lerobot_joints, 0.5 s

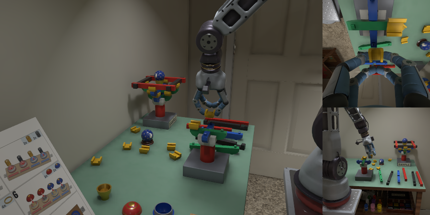R joints 15 2 132 -26 43 1, 645 -169 976, 1 -31 -95, 100 3 0, 26, tips 18 -21 146, 18 21 146, -18 6 141, -18 -6 141. Torso joints 345. Base. Camera 494 672 1263, 35 -88 -32, -93 -36 -2
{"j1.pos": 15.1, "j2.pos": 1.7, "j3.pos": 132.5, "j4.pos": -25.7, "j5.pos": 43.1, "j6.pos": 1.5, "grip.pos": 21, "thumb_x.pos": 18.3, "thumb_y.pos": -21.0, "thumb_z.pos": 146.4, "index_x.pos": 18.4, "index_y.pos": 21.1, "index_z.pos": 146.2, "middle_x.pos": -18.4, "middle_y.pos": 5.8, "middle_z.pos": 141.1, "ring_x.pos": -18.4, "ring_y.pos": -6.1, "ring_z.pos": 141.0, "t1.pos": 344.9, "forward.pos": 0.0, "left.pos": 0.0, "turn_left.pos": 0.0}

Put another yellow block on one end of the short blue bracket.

{"j1.pos": 13.9, "j2.pos": 1.7, "j3.pos": 133.5, "j4.pos": -25.6, "j5.pos": 43.8, "j6.pos": 4.7, "grip.pos": 9, "thumb_x.pos": 18.3, "thumb_y.pos": -3.3, "thumb_z.pos": 139.6, "index_x.pos": 18.4, "index_y.pos": -3.7, "index_z.pos": 136.3, "middle_x.pos": -18.4, "middle_y.pos": -1.1, "middle_z.pos": 138.0, "ring_x.pos": -18.4, "ring_y.pos": 1.0, "ring_z.pos": 138.0, "t1.pos": 344.8, "forward.pos": 0.1, "left.pos": 0.0, "turn_left.pos": 0.0}
